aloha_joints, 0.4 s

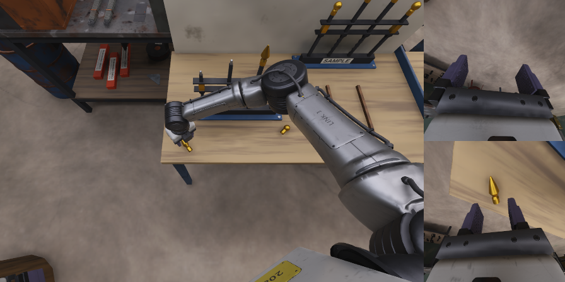R joints 69 20 -106 79 73 -64 -123, 525 -81 91, 1 0 -100, 15 -99 0, 50. L joints -23 60 18 126 63 -100 23, 304 461 238, 0 0 -100, 0 -100 0, 94. Torso joints 471. Base. Head -30 69. Camera 209 -28 814, 32 -18 -93, -50 -87 0
[-0.406, 1.039, 0.311, 2.205, 1.092, -1.741, 0.402, 1.00, 1.210, 0.344, -1.852, 1.375, 1.280, -1.123, -2.146, 0.53, 0.471, 0.000, 0.000, 0.000, -0.523, 1.196]

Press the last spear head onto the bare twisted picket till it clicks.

[-0.406, 1.038, 0.313, 2.205, 1.092, -1.741, 0.402, 1.00, 1.204, 0.339, -1.853, 1.367, 1.278, -1.120, -2.154, 0.53, 0.471, 0.000, 0.000, 0.000, -0.523, 1.196]
